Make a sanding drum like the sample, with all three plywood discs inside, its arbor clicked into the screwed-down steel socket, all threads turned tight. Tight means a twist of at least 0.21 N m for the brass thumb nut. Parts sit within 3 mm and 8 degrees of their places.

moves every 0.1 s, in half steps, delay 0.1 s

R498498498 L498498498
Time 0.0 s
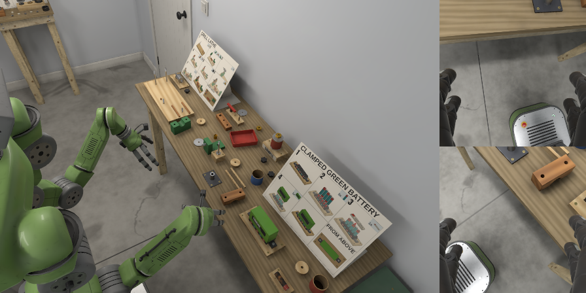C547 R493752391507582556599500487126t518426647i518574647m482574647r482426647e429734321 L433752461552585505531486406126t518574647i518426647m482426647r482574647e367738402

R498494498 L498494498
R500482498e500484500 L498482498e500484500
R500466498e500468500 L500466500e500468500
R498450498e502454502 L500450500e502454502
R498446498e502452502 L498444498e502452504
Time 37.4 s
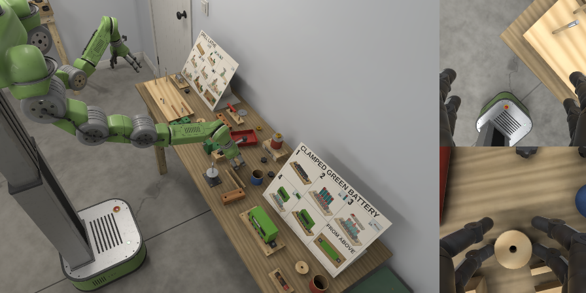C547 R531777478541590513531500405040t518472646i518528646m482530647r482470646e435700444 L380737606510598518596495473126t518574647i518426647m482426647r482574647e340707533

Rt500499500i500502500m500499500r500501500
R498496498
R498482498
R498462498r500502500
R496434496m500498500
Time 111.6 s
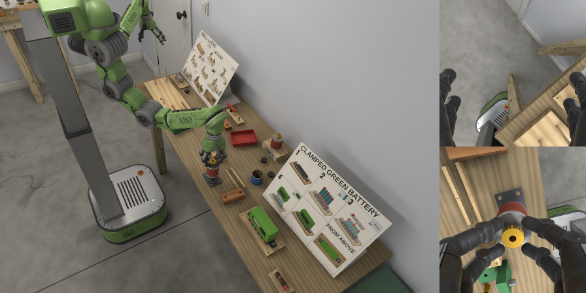C547 R501751455500600500404500472018t518483647i518517647m482517647r482483647e434714484 L404737680510598518597495475126t518574647i518426647m482426647r482574647e364706607

Rt500505500i500495500m500495500r500505500
Rt500501500i500499500m500499500r500501500
Rt500506498i500491497m500491497r500509497
Rt500511495i500484493m500484493r500516493
Rt500512495i500483493m500483493r500517493
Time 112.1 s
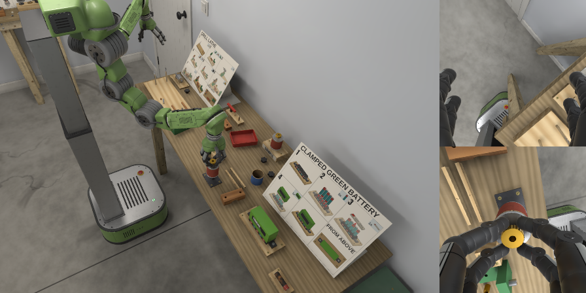C547 R501751455500600500404500472006t518489646i518511646m482511646r482488646e434714484 L404737680510598518597495475126t518574647i518426647m482426647r482574647e364706607

R498498500t500508496i500488494m500488494r500513494
R498498500t500507497i500490495m500489495r500511495
Rt500505498i500492497m500492497r500508497
R498498500t499504499i500494498m500493498r500507498
Rt499503499i500495498m500494498r500506498
Ri500495498m500495498r500505498
R498500500500526500500t499501500i500498500m500498499r500503499
R498500500500574500500t499500500i500499500r500502500
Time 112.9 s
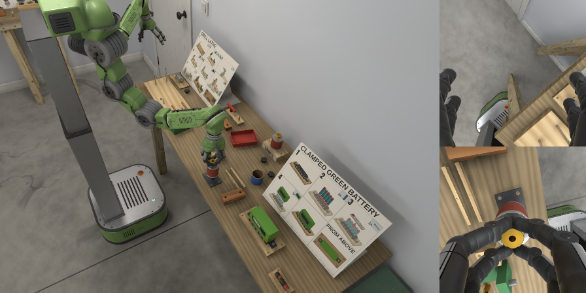C547 R500751455500600500404500472000t519493645i518507645m482508645r482492646e434714484 L403737680510598518597495475126t518574647i518426647m482426647r482574647e364706607

R498500500500610498500i500499500m500499500r500501500
R498500500500624498500i500499500m500499500r500501500
R498500500502626500500t499500500i500501500m500499500r500500499
R498502500502628500500m500499500r500499500
R498500500500628500500
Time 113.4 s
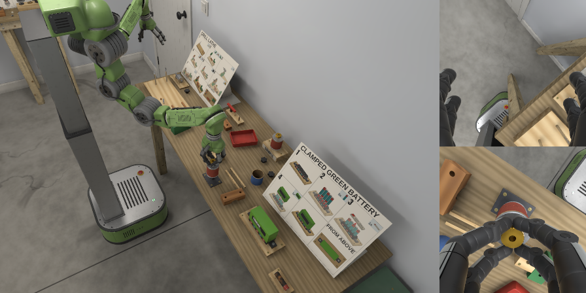C547 R500751455500600500417500556000t519492646i518508646m482509646r482492646e432710484 L403737681510598518597495475126t518574647i518426647m482426647r482574647e364706607

R498500500500626500500
R498500500500626500500m500499500
R498500500500626500500t500500501
R498500500500626500500
R498500498502626500500m500499500
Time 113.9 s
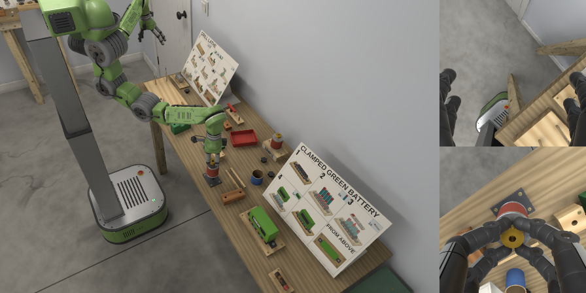C547 R501751455500600500514500599002t518491646i518509646m482510647r482491646e431704485 L403737681510598518597495475126t518574647i518426647m482426647r482574647e364706607

R498500498502626498500t500500499e496488500
R496500498500626500500
R496500500500626500500
R498500500500626500500
R498500500500628498500m500498499r500501500
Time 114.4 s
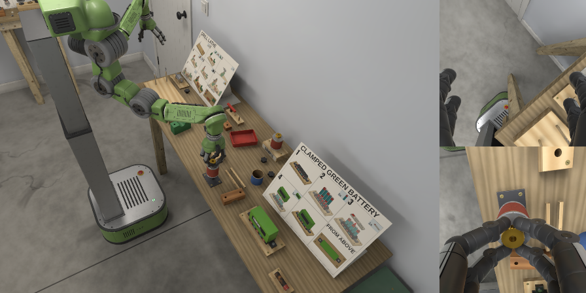C547 R501752455500600500595500531002t519491646i518509646m482510647r482491646e430700485 L403737681510598518597495475126t518574647i518426647m482426647r482574647e364706607

R498500500500626498500t500501500i500499500m500497499r500502500
R496500500502626500500t500502500i500498500
R498500500502626500500e500486500
R498500500500628500500i500499500e500498500
R498500500500626500500t500500499m500498499
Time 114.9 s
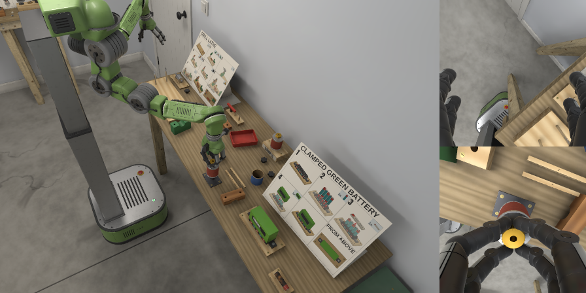C547 R500752455500600500569500428001t519491646i518508646m482510647r482492646e430694485 L403737681510598518597495475126t518574647i518426647m482426647r482574647e364706607

R498500500500626500500r500499500e500498500
R498500500500626500500e500498500
R498500500500626500500i500501500m500499499e500504500
R498500500500628498500t500501500i500499500m500498499
R496500500500600498500t500500501i500501500m500499499
